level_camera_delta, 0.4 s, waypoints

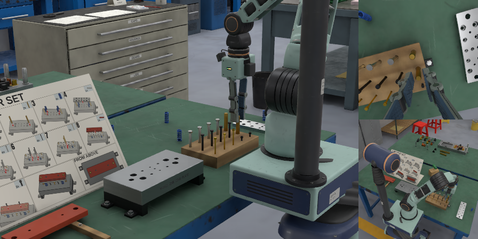R 172 566 1746, 1 100 0, 63 0 77, 23. Base. Camera 1484, 0 32 95, 100 1 0

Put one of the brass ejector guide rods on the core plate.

R500500500500500500477 B500500500
